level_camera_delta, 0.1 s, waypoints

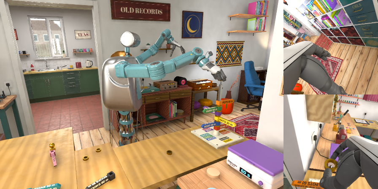R 468 198 975, 54 84 8, 15 0 -99, 15, tips 17 25 106, 17 66 108, 7 45 65. L 328 64 1590, 0 100 0, -99 0 11, 96, tips 15 12 123, 21 -106 124, 4 -106 125. Base. Camera 559, -1 26 97, 100 3 0

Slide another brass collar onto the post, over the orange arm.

R500535500500500500498t499500499i501497499m500500500 L500500500 B500500500
